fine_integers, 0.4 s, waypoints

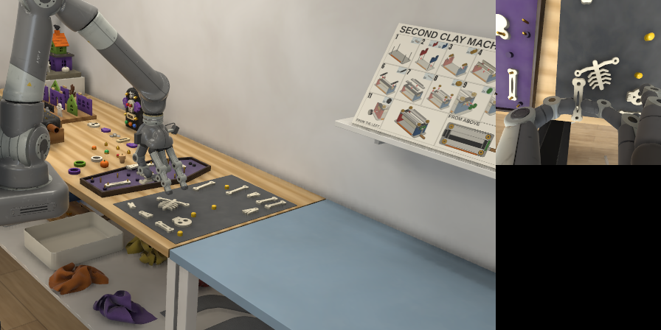R 432 -3 84, 0 0 -100, 29 -96 0, 8, tips 0 -17 158, 30 111 167, 0 14 160, -30 111 167. Base. Camera -275 -1666 786, 50 80 -34, 86 -51 7
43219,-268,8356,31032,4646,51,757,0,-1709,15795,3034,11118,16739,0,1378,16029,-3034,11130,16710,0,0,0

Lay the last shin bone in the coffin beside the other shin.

38659,15347,8042,31037,4896,1,0,0,-1578,15704,3034,11196,16708,0,1033,15864,-3034,11178,16671,1,1,-2
